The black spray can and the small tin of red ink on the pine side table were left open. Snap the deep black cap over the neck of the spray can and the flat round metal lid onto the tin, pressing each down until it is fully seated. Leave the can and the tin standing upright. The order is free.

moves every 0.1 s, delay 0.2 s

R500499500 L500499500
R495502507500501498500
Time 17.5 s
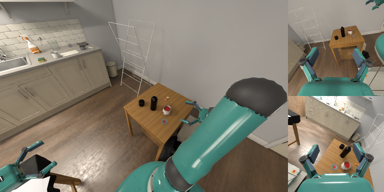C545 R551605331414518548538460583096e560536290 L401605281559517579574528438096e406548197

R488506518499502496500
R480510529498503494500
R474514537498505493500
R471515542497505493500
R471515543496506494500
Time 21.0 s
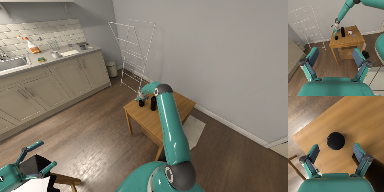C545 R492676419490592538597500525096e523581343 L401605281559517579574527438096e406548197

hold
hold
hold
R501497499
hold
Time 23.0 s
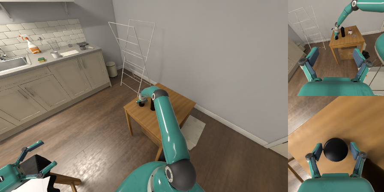C545 R491688423491592537597500525080e520593346 L401605281559517579574527438096e406548197

R500499499
hold
hold
hold
R500490500
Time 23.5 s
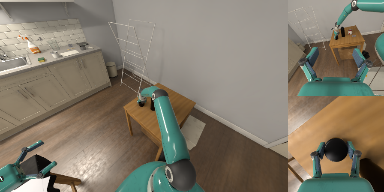C545 R491688423491592537597500525063e520593346 L401605281559517579574527438096e406548197

R500476500500502500496
R501460499500503500500
R501450496500504500500
R501446492500504500500
R500447485500504500500
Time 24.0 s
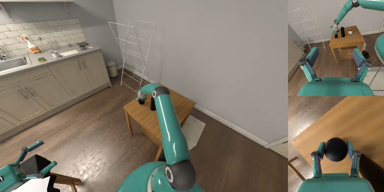C545 R491676422492592538598500522062e521587345 L401605281560517579574527438096e406548197

R502453475500504500500
R504460465499504500500
R513467462499504500500
R524470465499505500500
R533472472499505500496
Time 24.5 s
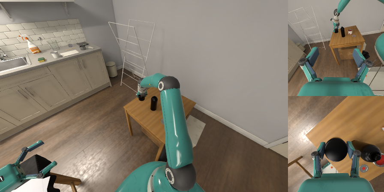C545 R492652410494592539599500514061e525564334 L401605281560517579574527438096e406548197

R538474479499504500508
R534480486500503500500
R523487493500502499500
R512495497
R505501499
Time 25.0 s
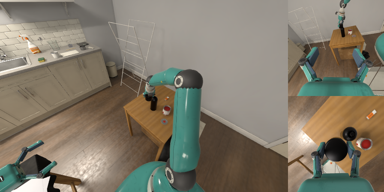C545 R508639398497592539600500507062e536548321 L401605281560517579574528438096e406548198

R503504500
R502504500
hold
R500500499
hold
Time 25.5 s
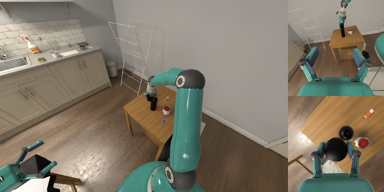C545 R511640398498592539600500506062e538548320 L401605281559517579574527438096e406548197

hold
R502498502
R509499509
R517500517
R522501523
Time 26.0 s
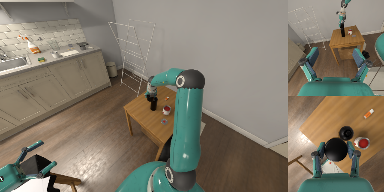C545 R512640399498592539600499507062e538549321 L401605281559517579574527438096e407548197

R522503524
R517510518
R510518509
R504519504
R502516501500500500506
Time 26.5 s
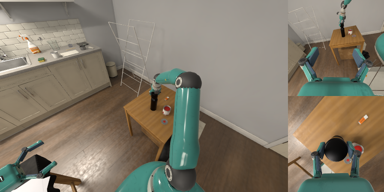C545 R521644409498592538600500507062e540554326 L401605281559517579574527438096e406548197

R500511499
R500507499
hold
hold
hold
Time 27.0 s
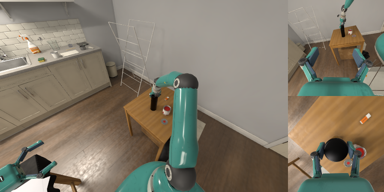C545 R522651409498592539600500507064e540558329 L401605281559517579574527438096e406548197

hold
hold
R500501499500500500512
hold
hold
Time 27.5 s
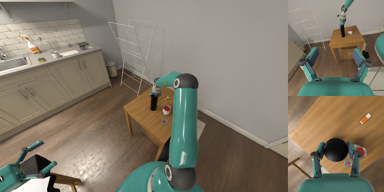C545 R522651409498592539600500507064e540558329 L401605281559517579574527438096e406548197

hold
R501498500
hold
R500490500
R500476501
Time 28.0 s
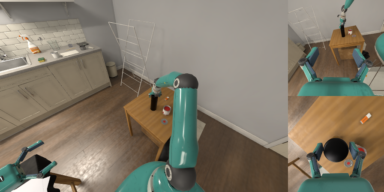C545 R522651409498592539600500507076e540558329 L401605281559517579574527438096e406548197

R500469501
R500472500
R500482500
hold
hold
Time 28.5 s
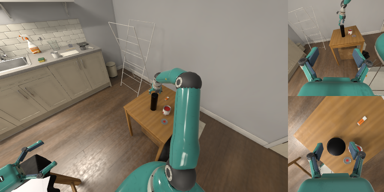C545 R522640410498592539600500507076e540553325 L401605281559517579574527438096e406548197

hold
hold
R501499500500500500460
R500499500500500500460
R500499499500500500460
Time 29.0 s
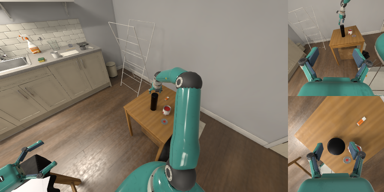C545 R522639410498592539600500507076e540553325 L401605281559517579574527438096e406548197

hold
R501498500500500500460
R501498500500500500466
hold
hold
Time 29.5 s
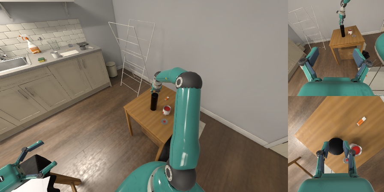C545 R522639410498592539600500507035e540553325 L401605281559517579574527438096e406548197

R500499500
R500502500
R501506499
R501511498
R501514499
R501516498
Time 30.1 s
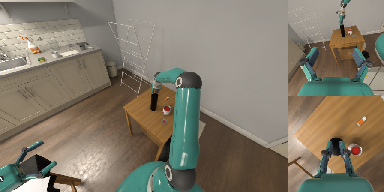C545 R522641410498592538600500507022e540554326 L401605281559517579574527438096e406548197

R500520498
R500522498
R501523498497500500497
R501524498
hold
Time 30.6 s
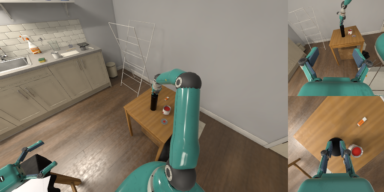C545 R522642411498591541600500506023e540555327 L401605281559517579574528438096e406549199

hold
R500524498
hold
hold
R500506499496500500540
R500490498496501500540
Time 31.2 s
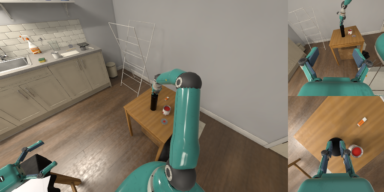C545 R522642411497591542600500506022e540554327 L401605281559517579574528438096e406549199

R500484491498503500540
R501485478500504500540
R502503464499506500540
R503522458498508500537
R506533457498508500500
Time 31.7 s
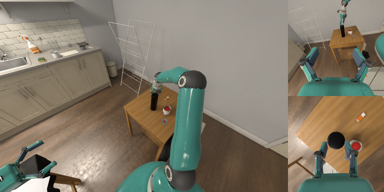C545 R522639401500592538600500500062e541549320 L401605281560517579574528438096e406548198

R510535458499508500500
R518536461499507500500
R524536465499507500500
R530536470499507500500
R532535473499507500500
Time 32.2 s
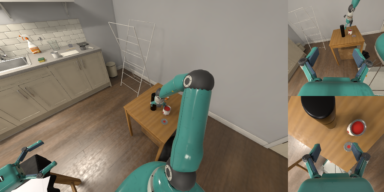C545 R528657381504593536599500488089e544547318 L401605281560517579574527438096e406548198

R532535477499507500500
R528534481499507500500
R518527488
R509517494500502500500
R503508497
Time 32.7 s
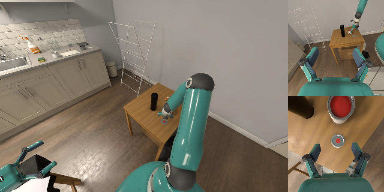C545 R544677368508594533597500476089e551555324 L401605281560517579574527438096e406548197

R502503499
hold
hold
hold
R501508504500500500491
R501518508
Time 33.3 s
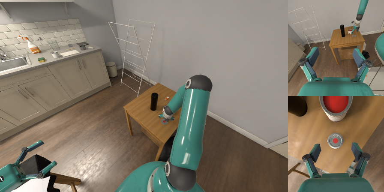C545 R545680367508594533597500475089e552557326 L401605281559517579574527438096e406548197

R501522508
R501519507
R501516505
R501514503
R501510502
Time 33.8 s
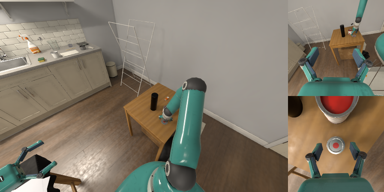C545 R545688370508594533597500475080e552565332 L401605281559517579574527438096e406548197

R501506500
hold
hold
R500499500
hold
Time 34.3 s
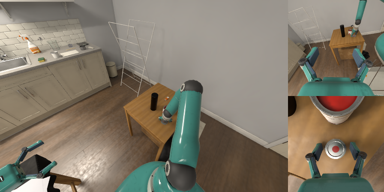C545 R546694371508594533597500475080e552570335 L401605281559517579574527438096e406548197

R500499500500500500485
hold
hold
hold
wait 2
R500498500
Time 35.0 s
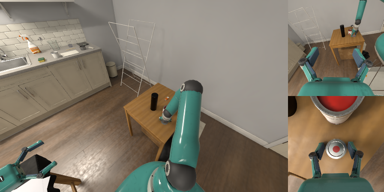C545 R546693371508594533597500475069e552570335 L401605281559517579574527438096e406548197

R500488500500501500493
R500474501500501500504
R499461503
R497456506
R493462515500501500500
R490470523
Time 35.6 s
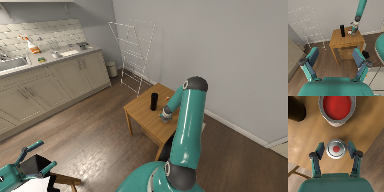C545 R545681372509594533597500474069e551562330 L401605281560517579574527438096e406548197

R494481530499501500500
R504491538
R516498537500501500500
R526500531
R526499521
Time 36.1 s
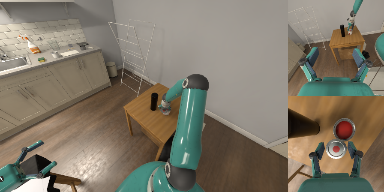C545 R544670388509594532596500472069e549557327 L401605281559517579574527438096e406548197

R519498512
R510500505500501500500
R504504502
R502505500
R501505500
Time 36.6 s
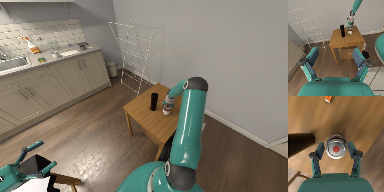C545 R554671396510594532596500471069e552562330 L401605281559517579574527438096e406548197

hold
hold
hold
R501501501
R500504503
R500505502
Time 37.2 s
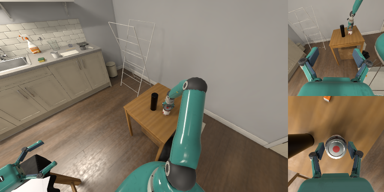C545 R554673396510594532596500471069e552563331 L401605281559517579574527438096e406548197

R500504501
R501503500
hold
hold
R500502499500500500512
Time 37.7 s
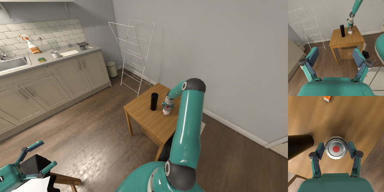C545 R554675398510594533596500471069e552565332 L401605281559517579574528438096e406548198

hold
hold
hold
R501500500
hold
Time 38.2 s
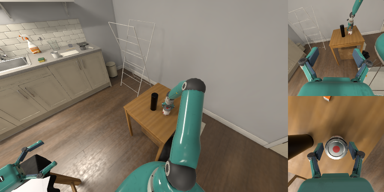C545 R554676397510594532596500471081e552566332 L401605281559517579574527438096e406548197

R501497500
R500492499
R500487498
R499487498
R500490499
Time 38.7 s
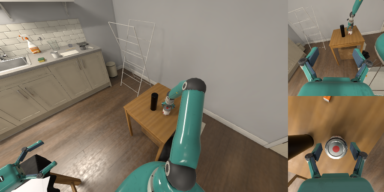C545 R554673397510594532596500471081e552564331 L401605281559517579574527438096e406548197

R500495499
hold
hold
hold
R500499500500500500460
R500499500500500500460
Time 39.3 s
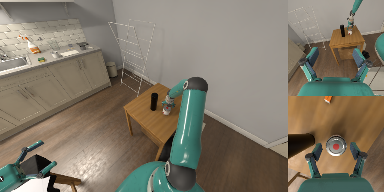C545 R554671396510594532596500471081e552562330 L401605281559517579574527438096e406548197

R500499500500500500460
R501499500500500500460
R501499500500500500466
hold
hold
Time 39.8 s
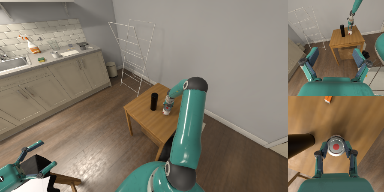C545 R554671396510594532596500471043e552562330 L401605281559517579574527438096e406548197

hold
R500500499
R500502500
R500507500
R500511499
R500512499
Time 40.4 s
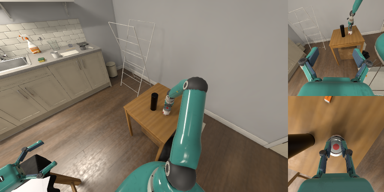C545 R554672397510594532596500471030e552564331 L401605281559517579574527438096e406548197

R500515498
R500517498
R500519498498500501497
hold
R500520498
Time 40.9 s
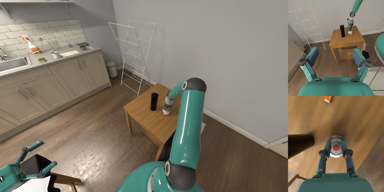C545 R554674398510593534596500471032e552564333 L401605281559517579574528438096e406549199

hold
hold
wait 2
R500504499498500500540
R501488499498500500540
R502471499499500501540
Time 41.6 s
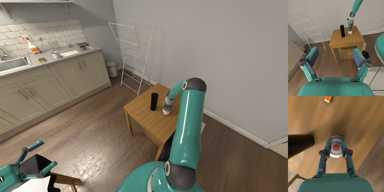C545 R553673397510594533596500471029e552564332 L401605281559517579574528438096e406548198

R504457497500500501540
R512456490500500500540
R520462486500499500537
R525470482
R525478482
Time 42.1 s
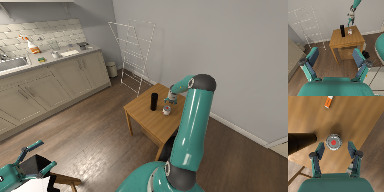C545 R557656394510594533596500471071e552555323 L401605281560517579574528438096e406548197

R519486486
R512492492
R506496496
hold
hold
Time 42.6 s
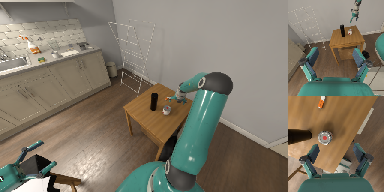C545 R567648387510594533596500472096e556547313 L401605281560517579574527438096e406548197

hold
hold
hold
hold
hold
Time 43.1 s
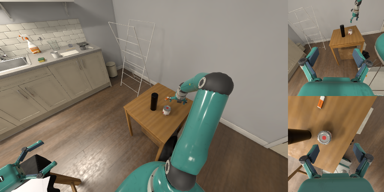C545 R567648387510594533596500471096e556547313 L401605281559517579574527438096e406548197

hold
hold
hold
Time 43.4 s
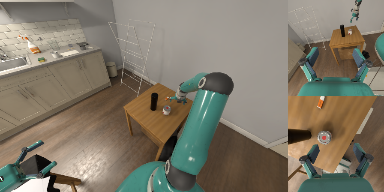C545 R567648387510594533596500471096e556547313 L401605281559517579574527438096e406548197

hold
hold
hold
hold
hold
hold
R500499500
done
